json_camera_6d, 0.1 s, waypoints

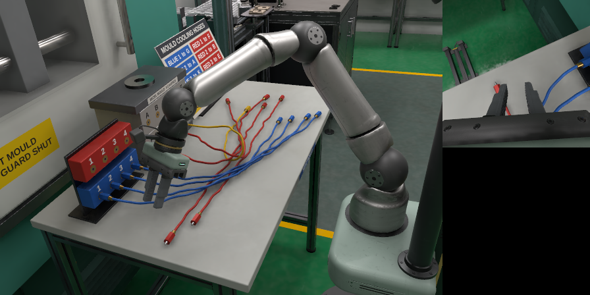R -155 119 927, -28 95 16, -72 -32 62, 29. Base. Camera 664, -8 -85 -52
{"arm": {"position": [-0.155, 0.119, 0.927], "rotation": [-0.638, -0.058, -0.768, -0.716, -0.321, 0.619], "gripper": 0.029}, "base": [0.000, 0.000, 0.000]}

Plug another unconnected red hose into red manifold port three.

{"arm": {"position": [-0.139, 0.128, 0.924], "rotation": [-0.537, -0.020, -0.843, -0.816, -0.244, 0.525], "gripper": 0.029}, "base": [0.000, 0.000, 0.000]}
